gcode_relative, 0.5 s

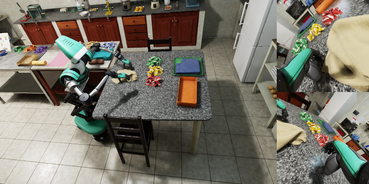R 570 -49 932, 17 13 -98, 81 55 21, 60, tips 15 9 124, 21 84 125, 4 84 125, -12 85 122, -27 87 109. L 519 338 811, 1 1 -100, -100 10 -1, 50, tips 15 -14 125, 21 -79 125, 4 -80 125, -12 -80 122, -28 -82 110. Base. Camera 1043 -1476 2109, -18 72 -68, 98 12 -13

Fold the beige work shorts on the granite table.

T1 G91 G1 X0.0 Y0.0 Z0.0 A0.0 B0.0 C0.0 S60.3
T2 G91 G1 X-1.3 Y-1.0 Z-6.2 A0.0 B0.0 C0.0 S50.4
